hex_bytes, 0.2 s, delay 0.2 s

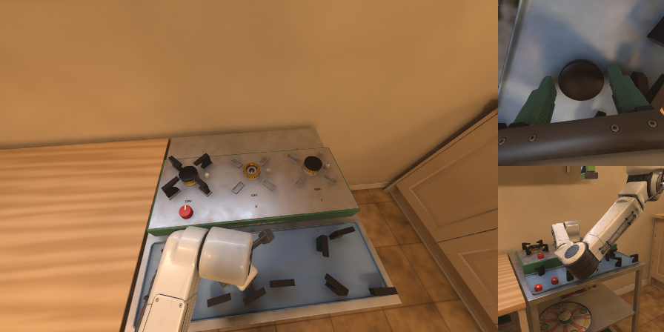R -30 525 42, 0 100 0, 72 0 -70, 70. Base. Head 10 54. Camera 1328, 0 81 59, 100 0 0

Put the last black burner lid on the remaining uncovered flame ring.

800800800800800800788800800800800800
